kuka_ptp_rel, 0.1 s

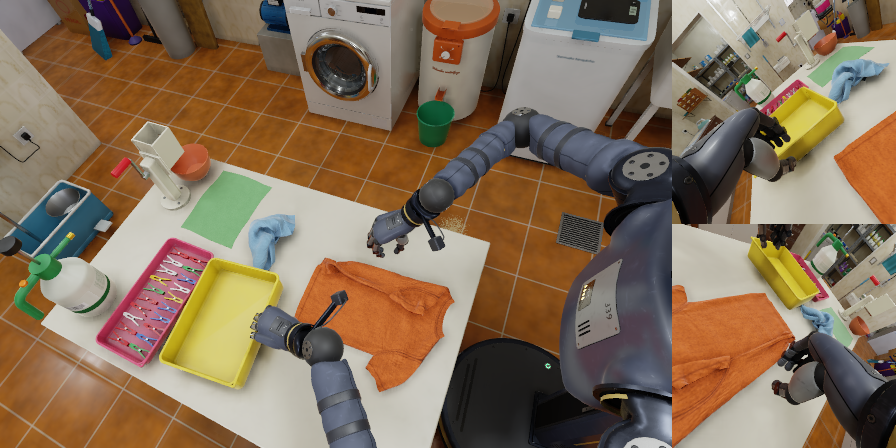R joints 56 46 -68 118 44 -69 43, 505 -114 988, 0 0 -100, 90 44 0, 23, tips 15 28 124, 21 66 125, 4 66 125, -12 66 121, -27 68 110. L joints 68 42 -76 94 32 -53 57, 677 162 1025, 28 -6 -96, -95 14 -29, 23, tips 15 -28 124, 21 -66 125, 4 -66 125, -12 -66 121, -27 -68 109. Torso joints 778. Base. Camera 357 332 1879, 29 -45 -84, -92 -36 -12

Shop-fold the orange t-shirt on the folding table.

L: PTP_REL {A1 -0.46, A2 -0.52, A3 1.08, A4 -0.78, A5 3.47, A6 -2.43, A7 -3.05}
L: GRIP(23.8)
